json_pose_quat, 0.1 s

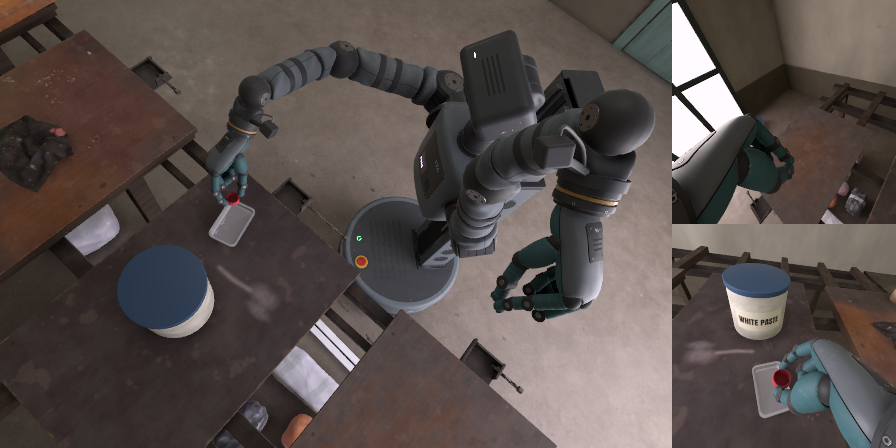R 560 61 805, -23 39 -89, 90 44 -4, 5, tips 14 40 124, 21 80 126, 5 40 64, -9 38 59, -21 38 55. L 221 397 1198, 39 18 -91, 29 -95 -6, 0, tips 14 -39 123, 19 -49 125, 7 -43 68, -10 -41 61, -22 -40 55. Camera 497 487 1665, -16 -37 -91, -99 7 15
{"right": {"position": [0.560, 0.061, 0.805], "rotation": [0.210, -0.519, -0.822, -0.107], "gripper": 0.005, "thumb": [0.014, 0.040, 0.124], "index": [0.021, 0.080, 0.126], "middle": [0.005, 0.040, 0.064], "ring": [-0.009, 0.038, 0.059], "little": [-0.021, 0.038, 0.055]}, "left": {"position": [0.221, 0.397, 1.198], "rotation": [0.061, -0.966, -0.137, -0.209], "gripper": 0.000, "thumb": [0.014, -0.039, 0.123], "index": [0.019, -0.049, 0.125], "middle": [0.007, -0.043, 0.068], "ring": [-0.010, -0.041, 0.061], "little": [-0.022, -0.040, 0.055]}}

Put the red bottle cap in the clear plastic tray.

{"right": {"position": [0.563, 0.080, 0.779], "rotation": [0.211, -0.512, -0.826, -0.104], "gripper": 0.000, "thumb": [0.015, 0.043, 0.123], "index": [0.021, 0.077, 0.126], "ring": [-0.010, 0.038, 0.059], "little": [-0.020, 0.038, 0.055]}, "left": {"position": [0.221, 0.396, 1.198], "rotation": [0.062, -0.966, -0.137, -0.209], "thumb": [0.014, -0.042, 0.122], "index": [0.018, -0.051, 0.125], "ring": [-0.010, -0.041, 0.062], "little": [-0.021, -0.040, 0.056]}}
